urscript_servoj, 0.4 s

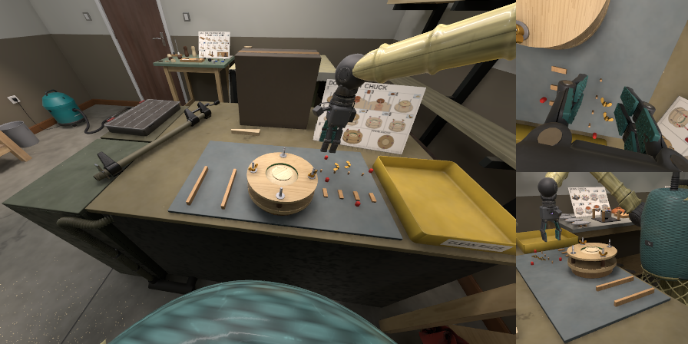R joints 144 31 37 107 -49 -66 138, 696 -174 158, 0 1 -100, 100 -5 0, 55. Torso joints 463. Camera 132 10 517, 72 10 -69, 13 -99 0
servoj([2.5156, 0.5496, 0.6510, 1.8736, -0.8548, -1.1439, 2.4091])
rq_move(129)
set_torso([0.463])

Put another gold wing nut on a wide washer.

servoj([2.4483, 0.5778, 0.5423, 1.8305, -0.9158, -1.0592, 2.5115])
